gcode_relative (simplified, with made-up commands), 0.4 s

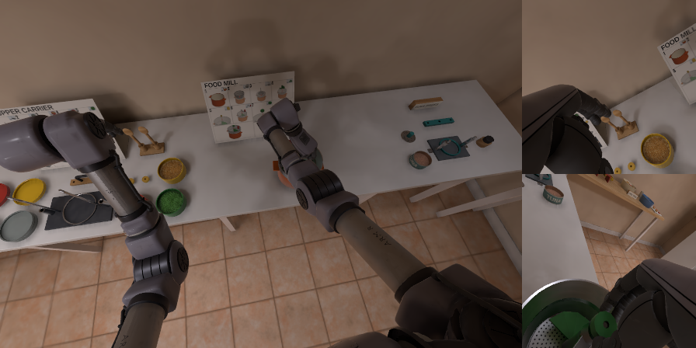R 548 -327 195, 0 0 -100, -80 -60 0, 24, tips 14 26 124, 22 66 125, 5 65 124, -12 43 56, -28 40 51. L 602 236 462, 0 0 -100, -100 0 0, 96, tips 15 12 123, 26 -105 124, 5 -106 125, -16 -106 122, -40 -102 103. Base. Camera 216 -21 930, 38 -14 -92, -35 -94 0

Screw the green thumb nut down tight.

T1 G91 G1 X-0.4 Y0.4 Z0.2 A-0.1 B0.0 C-1.5 S9.6
T1 M100 (thumb) -0.4 -7.0 2.0
T1 M100 (index) 1.0 2.8 0.2
T1 M100 (middle) 0.0 3.0 1.1
